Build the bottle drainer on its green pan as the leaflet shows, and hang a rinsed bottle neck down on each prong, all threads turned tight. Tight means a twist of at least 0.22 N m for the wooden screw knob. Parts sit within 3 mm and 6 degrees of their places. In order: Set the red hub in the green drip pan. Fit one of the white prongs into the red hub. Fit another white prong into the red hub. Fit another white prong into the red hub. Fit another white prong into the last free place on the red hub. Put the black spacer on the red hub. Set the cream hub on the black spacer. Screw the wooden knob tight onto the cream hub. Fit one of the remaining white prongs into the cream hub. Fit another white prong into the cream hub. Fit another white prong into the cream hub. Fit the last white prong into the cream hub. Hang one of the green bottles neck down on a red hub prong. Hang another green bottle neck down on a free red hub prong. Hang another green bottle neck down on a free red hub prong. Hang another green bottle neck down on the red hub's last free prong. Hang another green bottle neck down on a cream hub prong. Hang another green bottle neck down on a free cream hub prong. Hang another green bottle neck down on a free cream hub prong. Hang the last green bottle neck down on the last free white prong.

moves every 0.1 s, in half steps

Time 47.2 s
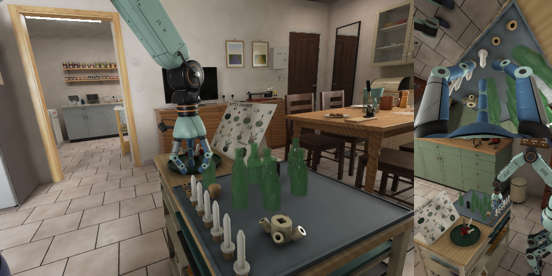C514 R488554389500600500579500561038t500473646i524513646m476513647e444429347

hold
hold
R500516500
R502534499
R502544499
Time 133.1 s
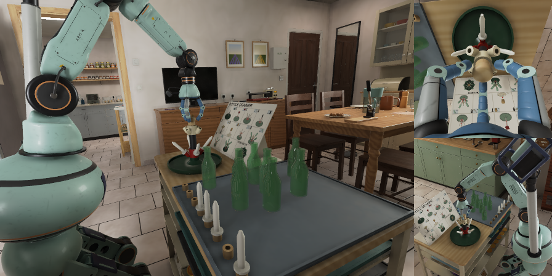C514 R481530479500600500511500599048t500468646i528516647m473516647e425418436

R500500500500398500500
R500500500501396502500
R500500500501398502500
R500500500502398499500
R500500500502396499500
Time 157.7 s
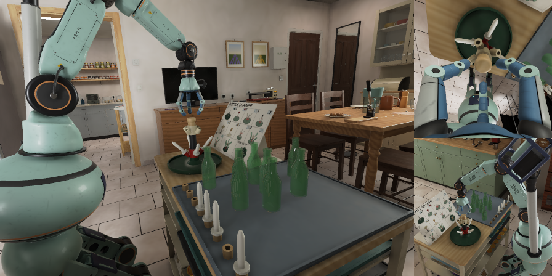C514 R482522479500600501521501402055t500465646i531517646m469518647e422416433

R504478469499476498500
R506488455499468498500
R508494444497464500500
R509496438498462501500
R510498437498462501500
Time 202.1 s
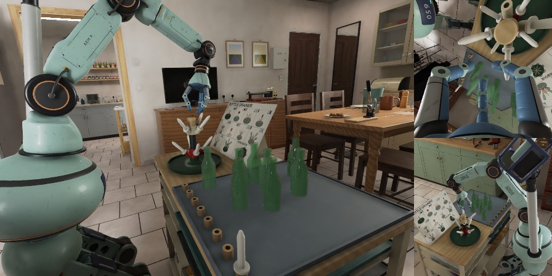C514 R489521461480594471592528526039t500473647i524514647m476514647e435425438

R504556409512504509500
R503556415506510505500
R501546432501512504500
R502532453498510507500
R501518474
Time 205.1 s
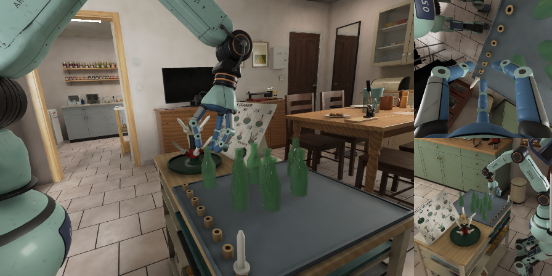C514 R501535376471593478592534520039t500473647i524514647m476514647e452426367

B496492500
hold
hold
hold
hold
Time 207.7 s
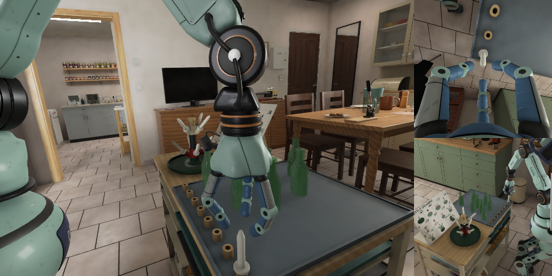C514 R513554326500600500599500513039t500473647i524514647m476514647e458426341

R500516500
R500534500
R500542500500500497500
R500544500
R500538500
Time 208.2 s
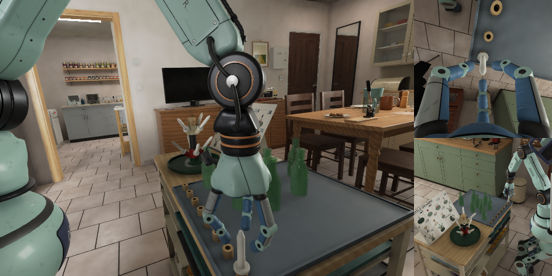C514 R513562326501600500599499513039t500473647i524514647m476514647e463430341

R500528500
R500522500500500500500
R498518501
R498512501
R500504500
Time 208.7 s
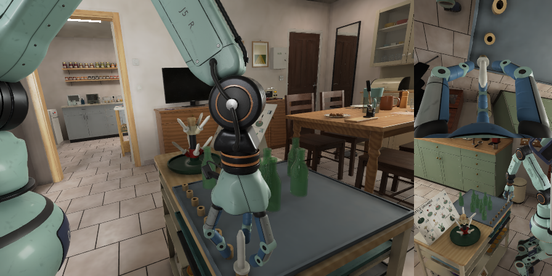C514 R513568327500600500599500513039t500473647i524514647m476514647e466434340

hold
hold
Rt500505500i495497500m505497500
hold
Rt500505500i495497500m505497500
Rt500505500i495497500m505497500
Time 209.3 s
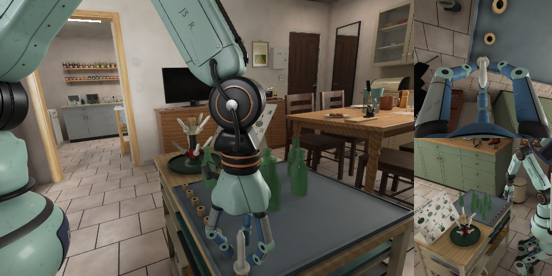C514 R513568326500600500599500513028t500478647i519511647m481511647e466434340

Rt500505500i495497500m505497500
Rt500505500i494497500m505497500
Rt500505500i494497500m505497500
Rt500505500i494497500m505497500
Rt500505500i494497499m505497499
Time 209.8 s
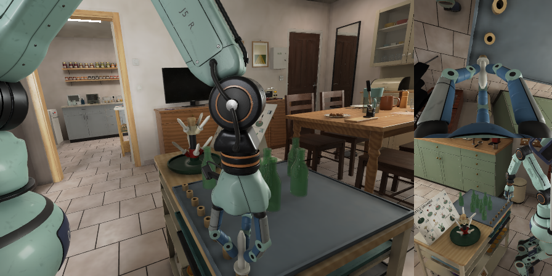C514 R513568326500600500599500513012t500486647i512507648m488507647e466434340

Rt500501500i498499499m505497500
Rt500503498i494496497m505498498
Rt500510495i487492492m512493493
Rt500513493i483490489m515492490
Rt500512494i484491490
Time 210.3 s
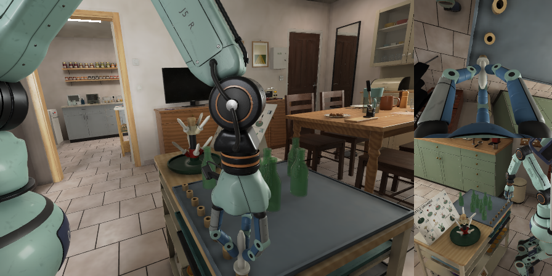C514 R513568326500600500599500513008t500487646i510506647m490506647e466434340

R500496500
R500480500
R500466500
R498464507500498500500
R494468519501498502500
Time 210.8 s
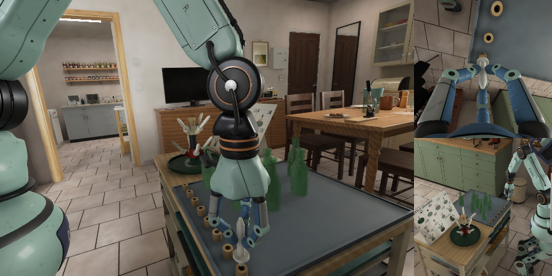C514 R513561328501600500599499513008t500487646i510506647m490506647e463430341

R488466541502496503500
R483460560504496505500
R479454576502496506500
R477450582500498507500t500512494i484490490m515491491
R473448588498500507500t500514493i482488488m516490489
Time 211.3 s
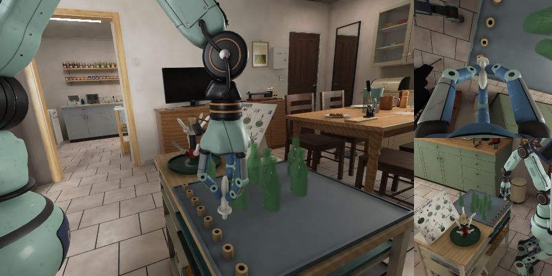C514 R507549347496600501599504516008t500487646i510506647m490506647e453423349

R472450586495498506500t500515492i481487487m518489488
R472450586493498508500t500516491i480487486m519489487
R472450589492498506500
R472452589491498504500
R472454589490498503500
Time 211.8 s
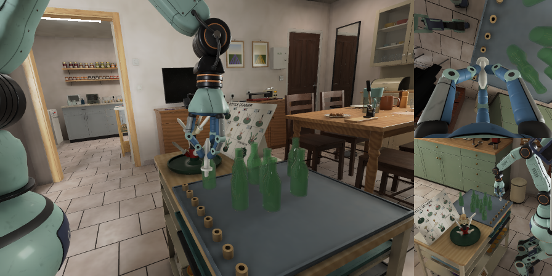C514 R499536371492599493598509517008t500487646i510506647m490505646e442417358

R470454590487498500500
R469454591486498498500
R470456590486498495500t500514493i482488488m517490489
R469458591485498494500t500516492i480487487m519489487
R467460590486500491500i480487486
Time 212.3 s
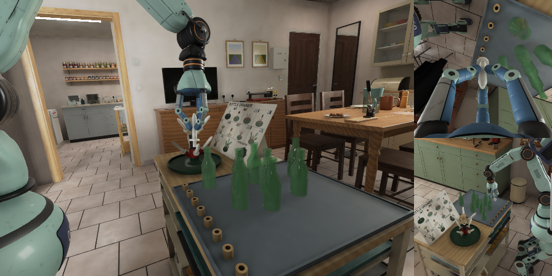C514 R490523396497598478598507518008t500487646i510506647m490505646e434415366

R467460592486500488500t500516491
R467464592486502485500
R467468592487502482500
R465470594487502480500t500514493i483488489m516491489
R464470595490502477500t500515492i481487487m518489488
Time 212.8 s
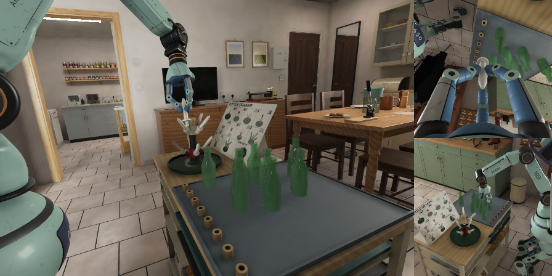C514 R481513421513593466598492516008t500487646i510506647m490506646e430418377

R462474596492504476500t500514493i483488489m516490489
R463478598494506475500t500512494i485489490m514492491
R465484596497506472500t500514493i483488489m516491490
R463488598498506471500t500515492i481487487m518490488
R462492599500506470500t500516491i480487486m519489487
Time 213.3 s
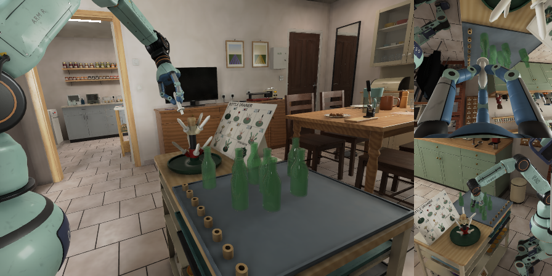C514 R471507448533585460594468511008t500487646i510506647m490505646e425426393

R463500600501506472500
R465510599502502473500
R467520600502498476500
R471530594500494480500
R474538592501492484500
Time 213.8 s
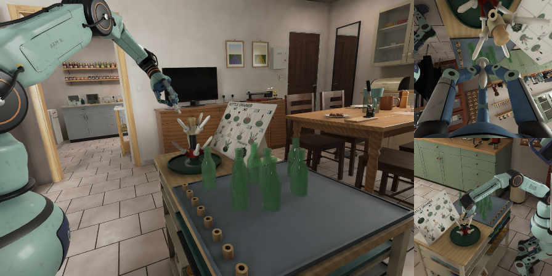C514 R463512476552576461585448510008t500487646i510506647m490505646e418444414

R478548584504492489500
R484554575509494496500
R489550556509496498500
R498542534507498500500
R510534513t500514493i484488489m516490490
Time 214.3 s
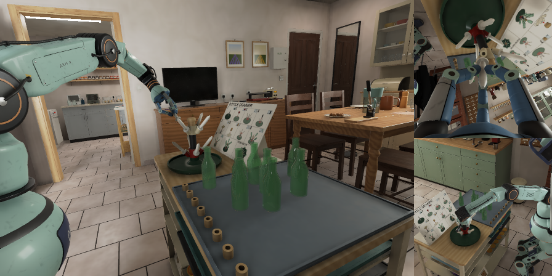C514 R460524491555577467583444509008t500487646i510506647m490505646e414465426

R515524496t500511494i487489491m513492492
R511514494
hold
Rt500512494i486490491
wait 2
R503502498
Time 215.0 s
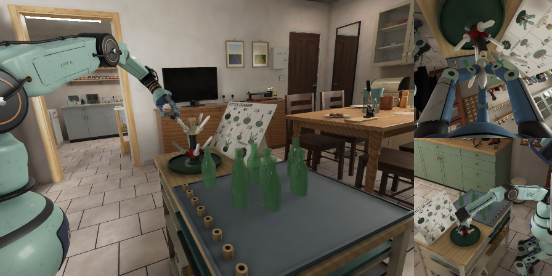C514 R461527491555577468583444509008t500487646i510506647m490505646e415465426

R506506495
R506508495503498500500
R508506497
R506506495501498502500
R506508495502500503500
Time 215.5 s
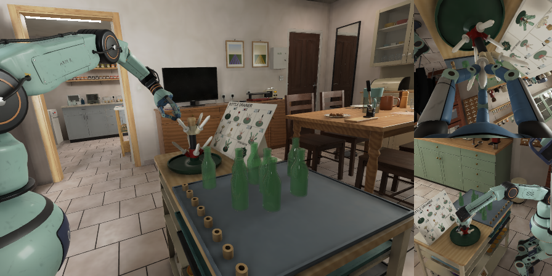C514 R463528489555577469583445510008t500487646i510506647m490505646e416462425

R508508494504500502500
R508508494
R508508497
R506508498
R505510496
